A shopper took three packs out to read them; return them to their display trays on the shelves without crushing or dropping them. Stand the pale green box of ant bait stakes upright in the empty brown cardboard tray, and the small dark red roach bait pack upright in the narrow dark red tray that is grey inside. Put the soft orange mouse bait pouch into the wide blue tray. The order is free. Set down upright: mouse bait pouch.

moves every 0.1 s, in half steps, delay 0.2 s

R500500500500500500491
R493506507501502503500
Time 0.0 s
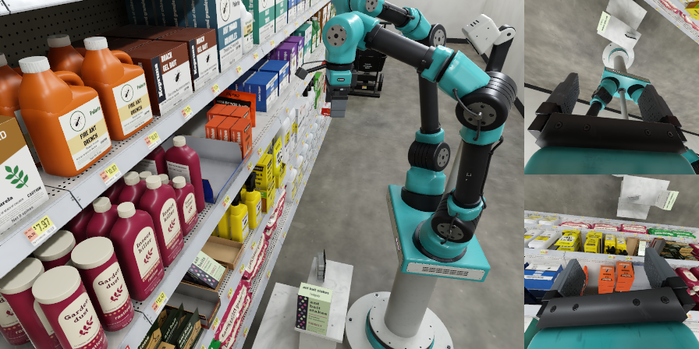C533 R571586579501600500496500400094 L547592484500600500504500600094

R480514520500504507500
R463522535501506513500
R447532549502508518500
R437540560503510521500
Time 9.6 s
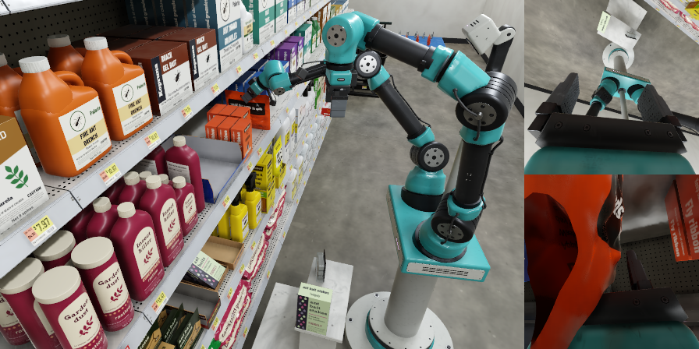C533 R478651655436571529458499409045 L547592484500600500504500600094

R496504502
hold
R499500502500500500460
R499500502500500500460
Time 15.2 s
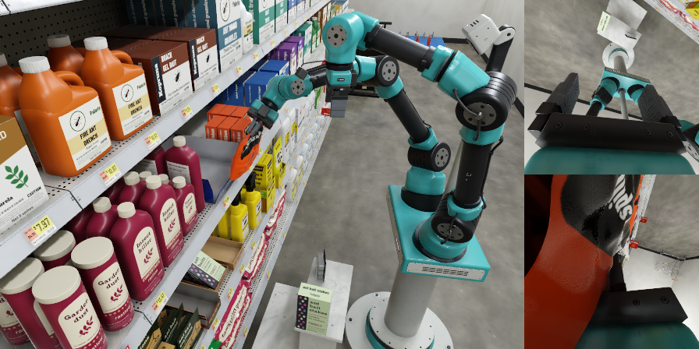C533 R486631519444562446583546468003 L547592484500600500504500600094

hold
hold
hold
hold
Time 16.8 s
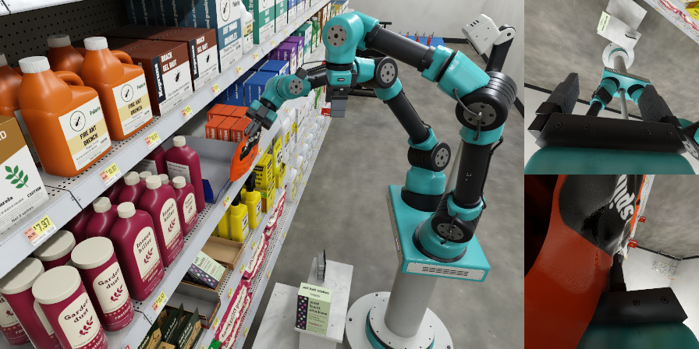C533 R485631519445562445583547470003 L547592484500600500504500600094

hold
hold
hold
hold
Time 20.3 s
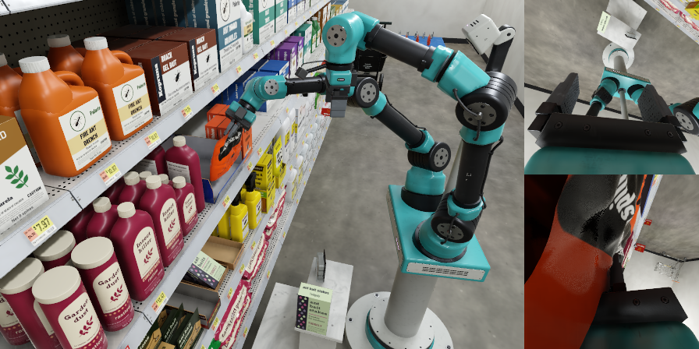C533 R466635523444563446583546469003 L547592484500600500504500600094

R481538507498500496500
R484540506499500494500
R484532506
R484526506
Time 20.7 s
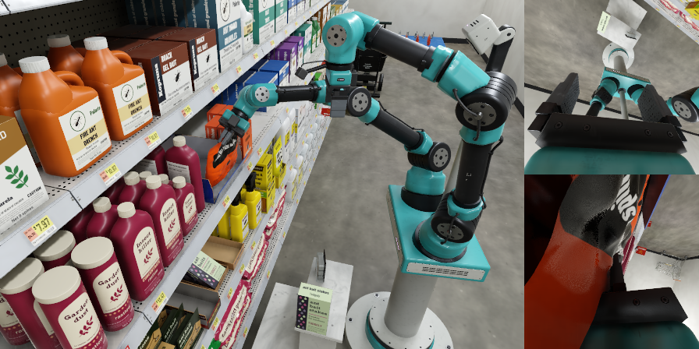C533 R461643525447564445584543468003 L547592484500600500504500600094

R483520508498500499500
R483516508
R483512508
R484510506
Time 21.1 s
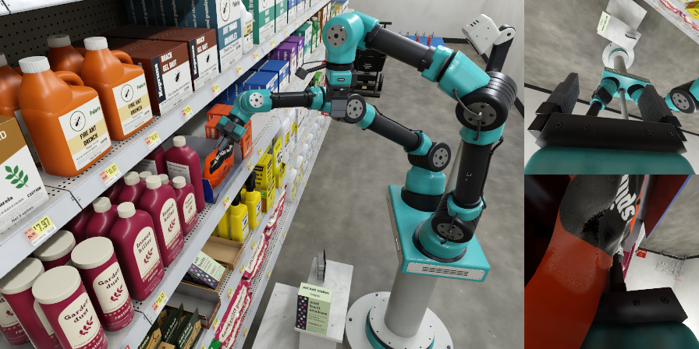C533 R457649526448564444585541468003 L547592484500600500504500600094

R487508506
R491504503
R496500502
hold
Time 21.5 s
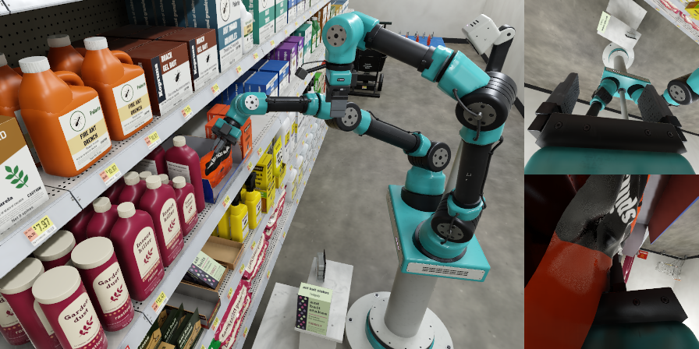C533 R454651527448564444585541468003 L547592484500600500504500600094

hold
R500500500
hold
hold
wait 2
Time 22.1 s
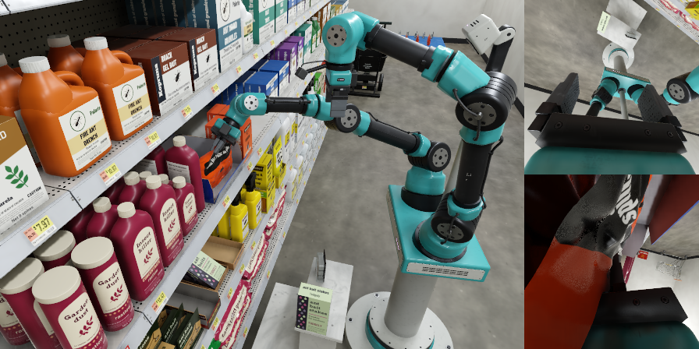C533 R454652528448564444585541468003 L547592484500600500504500600094

hold
hold
hold
hold
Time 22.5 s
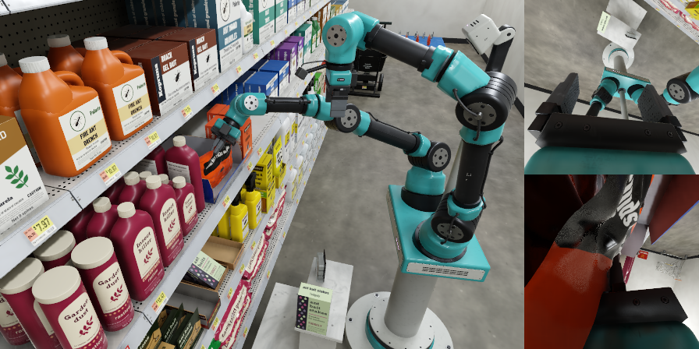C533 R454652527448564444585541467002 L547592484500600500504500600094

hold
hold
R499498502
R496500502
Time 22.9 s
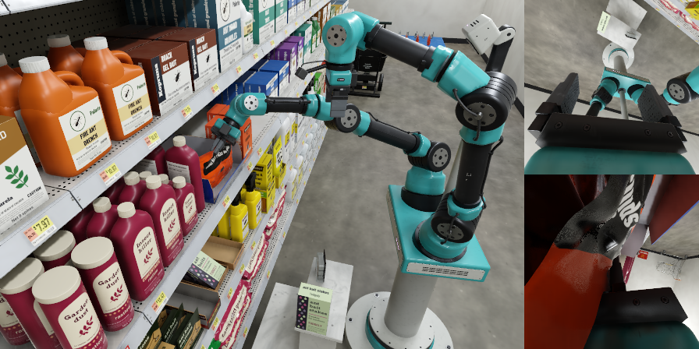C533 R454652527448564444585541467002 L547592484500600500504500600094

R493502503
R493502503
R496502502
R496502502
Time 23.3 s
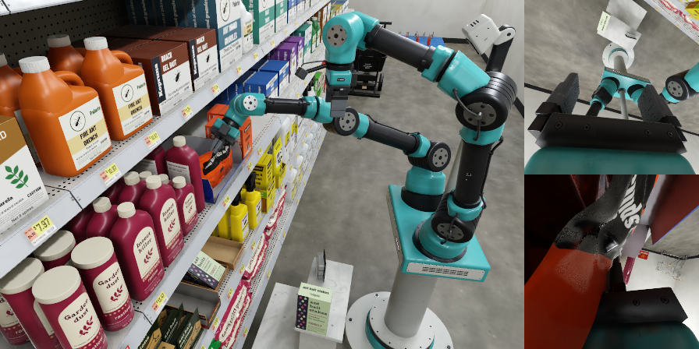C533 R453652528448564444585541468002 L547592484500600500504500600094

hold
hold
hold
hold
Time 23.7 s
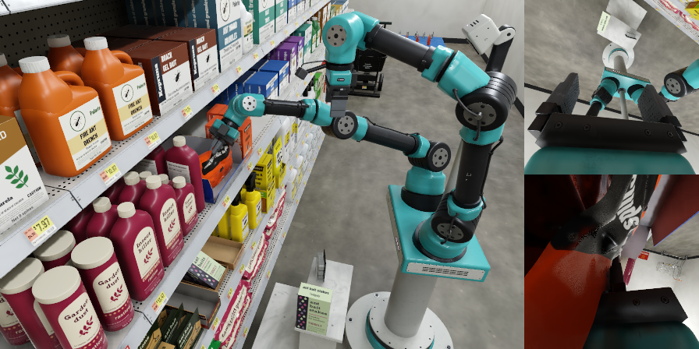C533 R452652528448564444585541467002 L547592484500600500504500600094

hold
hold
hold
hold
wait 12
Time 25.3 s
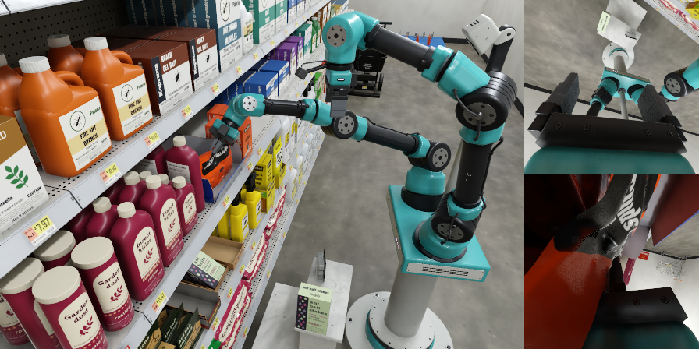C533 R452652528448564444585541468002 L547592484500600500504500600094

hold
hold
hold
hold
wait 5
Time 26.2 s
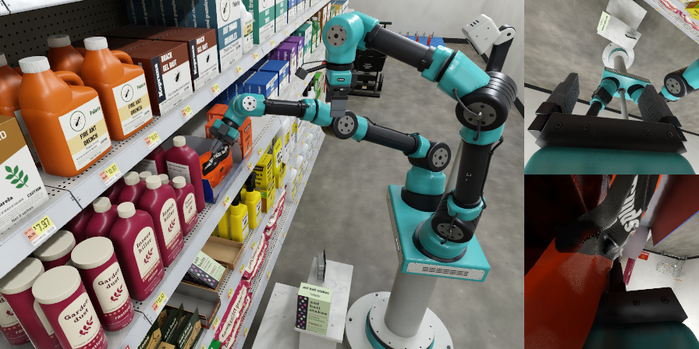C533 R452652528448564444585541468002 L547592484500600500504500600094

hold
hold
hold
hold
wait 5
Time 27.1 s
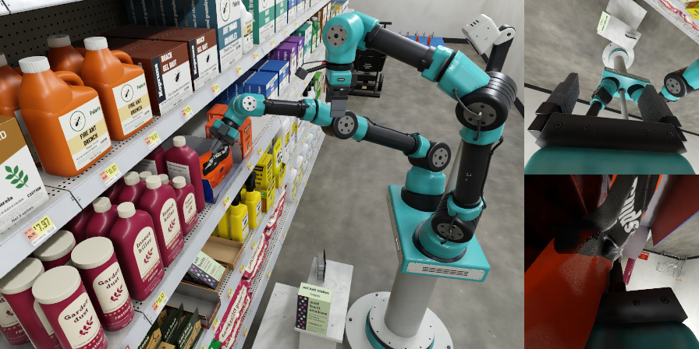C533 R452652528448565444585541468002 L547592484500600500504500600094

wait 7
R500498500
hold
hold
hold
R500502500500500500540
R500502500500500500540
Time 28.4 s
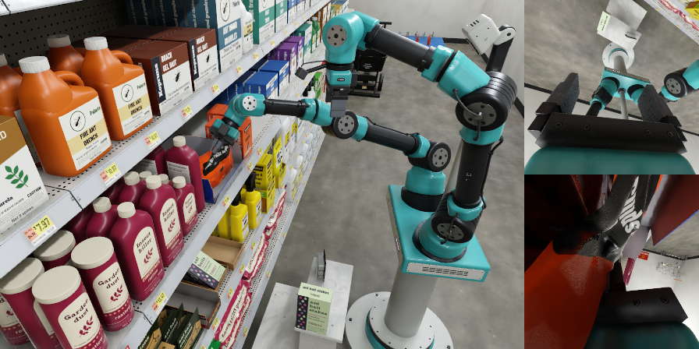C533 R452652528448564444585541468002 L547592484500600500504500600094

R500500500500500500540
R498500499500500500538
hold
hold
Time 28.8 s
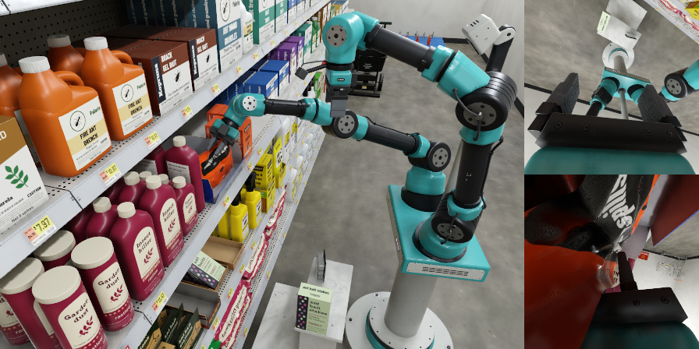C533 R452652528448565444585541468026 L547592484500600500504500600094

hold
hold
hold
hold
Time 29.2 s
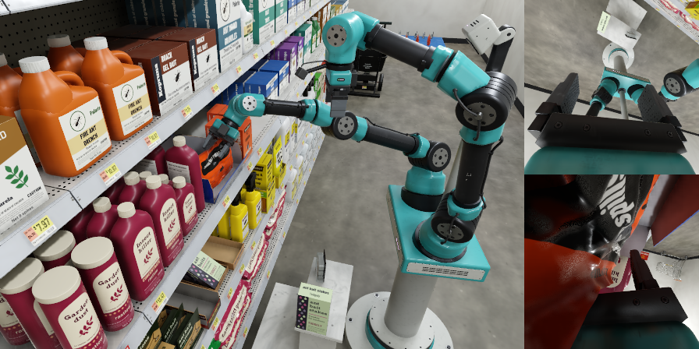C533 R452652528448565444585541468055 L547592484500600500504500600094

R503492499501500503500
R504480498
R509466497501500506500
R512460493505500508500
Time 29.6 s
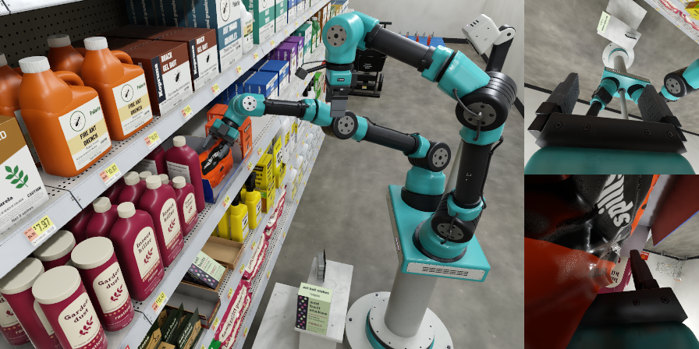C533 R452652528447564444585542468055 L547592484500600500504500600094

R520446494503500509500
R526454489503500507500
R544458488503500507500
R556470479502500504500
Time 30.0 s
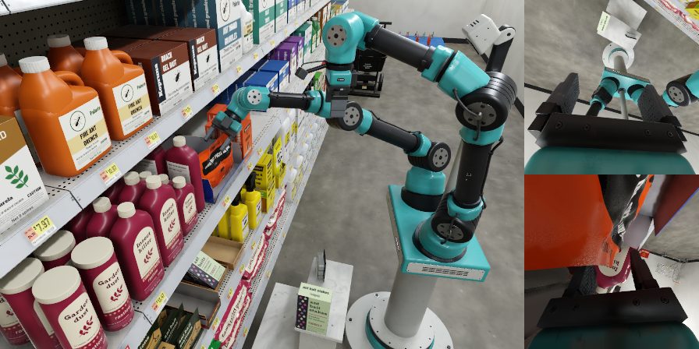C533 R455643527444563446583547469055 L547592484500600500504500600094

R576476475501500503500
R585486472
R589496470504500498500
R583514471508500495539
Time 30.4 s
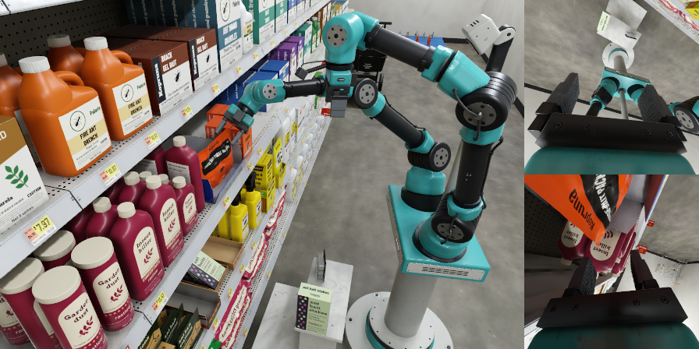C533 R467636523442561447581550469055 L547592484500600500504500600094

R568540475513498494500
R552566482520498491500
R539590485525498490500
R529602488531498489500
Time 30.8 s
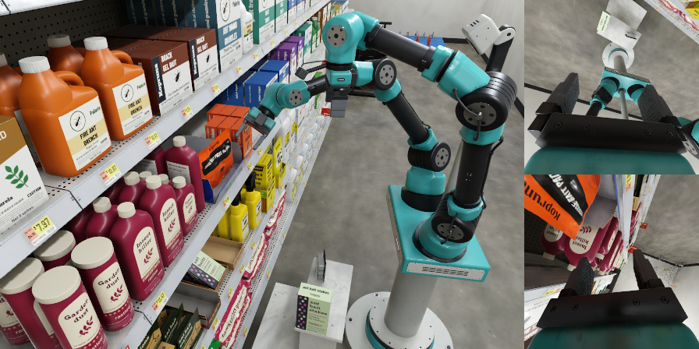C533 R485639517443565450582550472068 L547592484500600500504500600094

R528610487534496489500
R532608487533494490500
R539610485532492492500
R541606481533490493500
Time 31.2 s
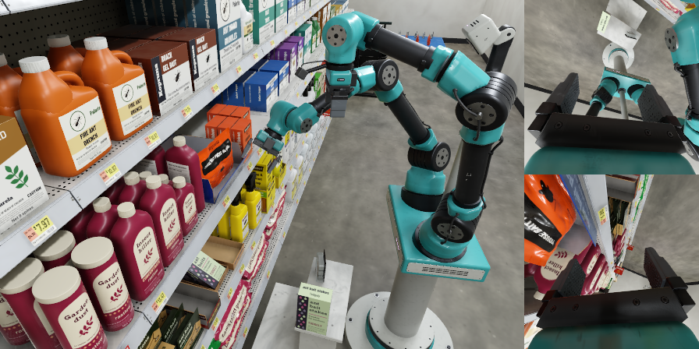C533 R492660515449579465586549484094 L547592484500600500504500600094

R545600479532486495500
R549598477530484494500
R555594474529484495500
R557592470528482497500
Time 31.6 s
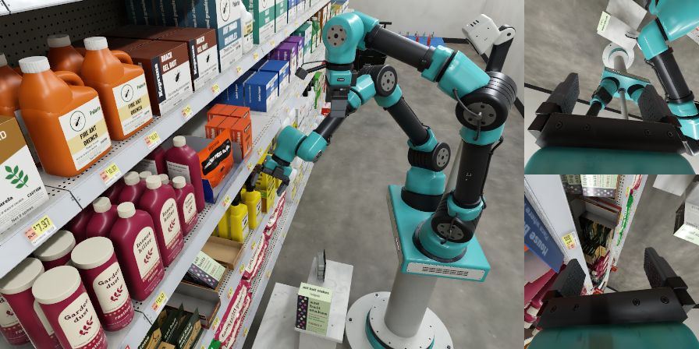C533 R501683511455588481589546503094 L547592484500600500504500600094

R562586467528480497500
R564584468528478497500
R566578464527476499500
R568576461526476500500
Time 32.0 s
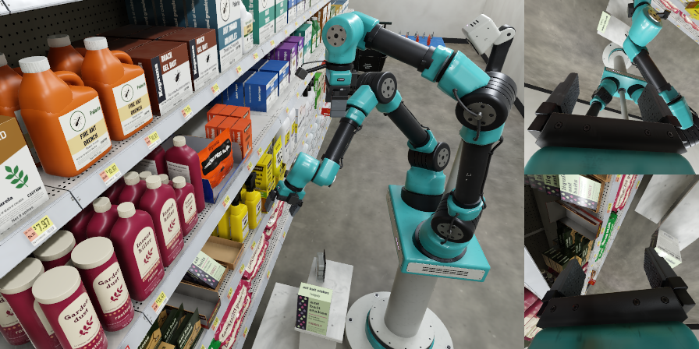C533 R514703505459591496588540525094 L547592484500600500504500600094

R572572456526474500500
R572566456525472502500
R571562453525472502500
R568556451524472504500
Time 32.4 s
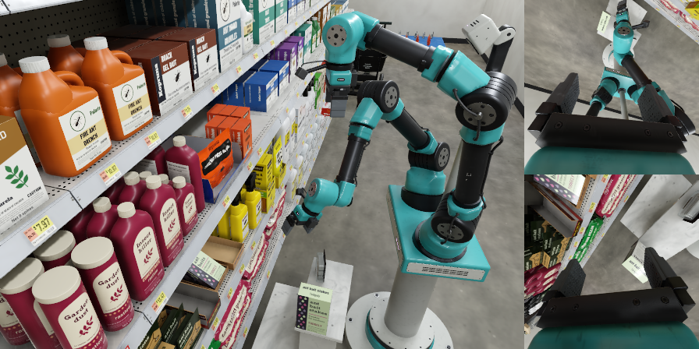C533 R529720497459591507581533548094 L547592484500600500504500600094

R564548446524472504500
R560542444524472506500
R556536439525472509500
R554532439525474509500
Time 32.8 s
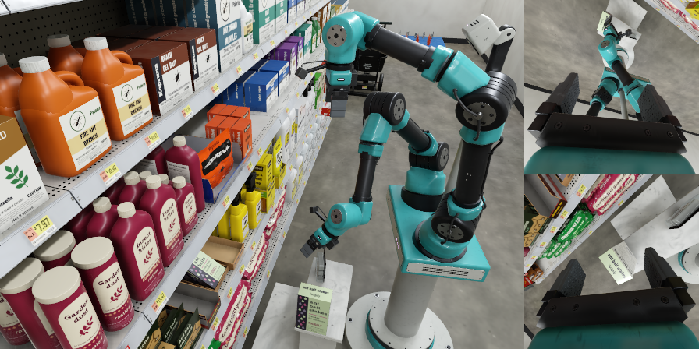C533 R544732486454588515567524570094 L547592484500600500504500600094

R551534440524474511500
R547540442526474512500
R539554447525476514500
R529566455521478511500
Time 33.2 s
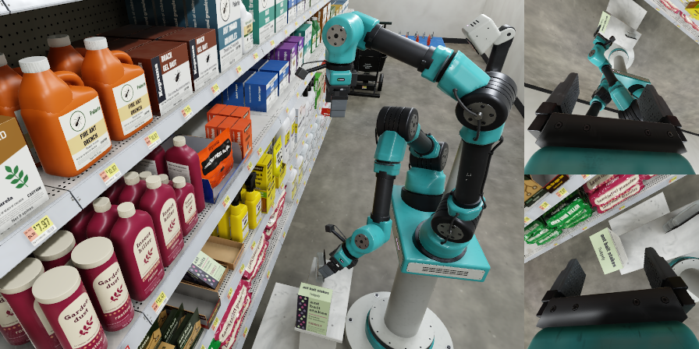C533 R556739473444581520550513586094 L547592484500600500504500600094

R514574471516482508500
R502578482512486508500
R492566495507492504500
R490546501
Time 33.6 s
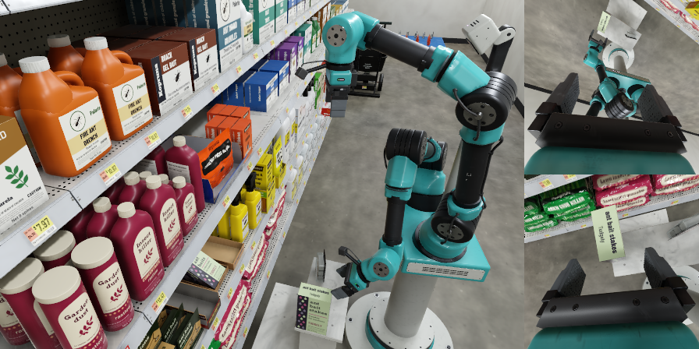C533 R562753464434572523535502594094 L547592484500600500504500600094

R494526501
hold
hold
R497498501
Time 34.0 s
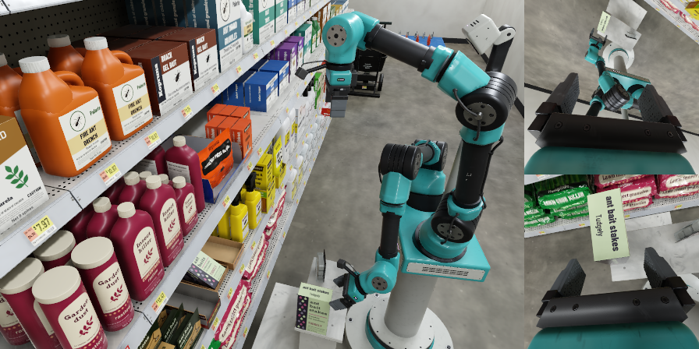C533 R561764463432570523531499595094 L547592484500600500504500600094

R497500501
R494506501
R490512505
R483520508
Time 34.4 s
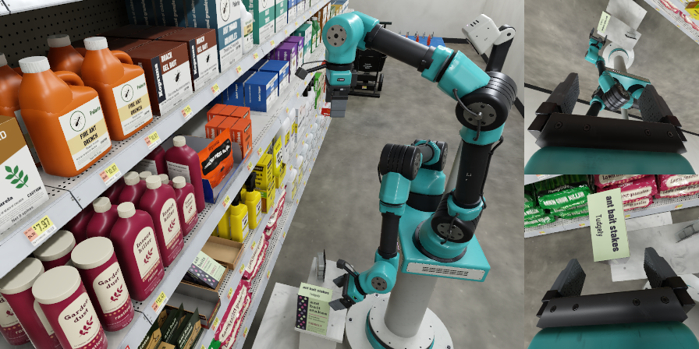C533 R560764463432570523531500595094 L547592484500600500504500600094

R479526510
R476532511
R474534511499500502500
R475532510
